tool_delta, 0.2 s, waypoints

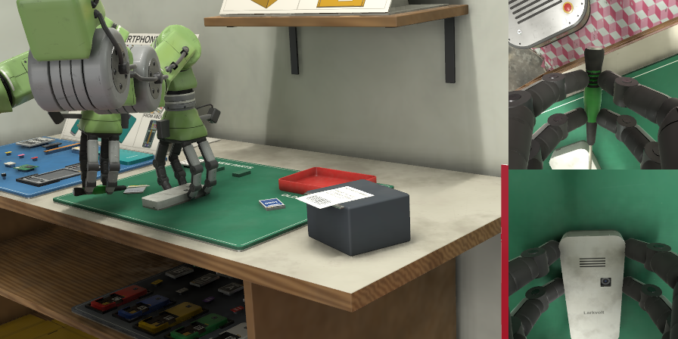R -153 399 1519, 0 100 0, 71 0 -70, 47, tips 18 -32 146, 18 31 146, -18 31 146, -18 -32 147. L -304 367 1455, -13 99 -10, -36 5 93, 6, tips 18 11 146, 18 -11 146, -18 -11 146, -18 10 145. Base. Camera 1245, -2 24 97, 100 7 0

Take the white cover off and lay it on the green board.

R503502493500500504484t500516496i500476493m500476493r500524493 L500500500500500500494t500485493i500522489m500519491r500480490 B500500500
